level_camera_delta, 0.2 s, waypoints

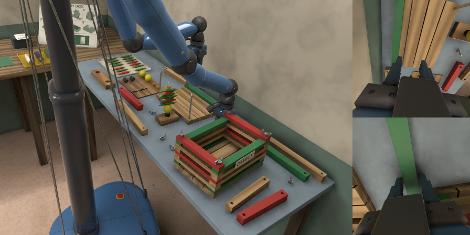R 268 826 1184, 0 100 0, 64 0 -77, 42. L 135 641 1441, 0 100 1, -82 1 -57, 42. Base. Camera 843, 4 55 84, 100 -7 0

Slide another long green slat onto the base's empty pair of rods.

R500502500500500500460 L500500500 B500500500
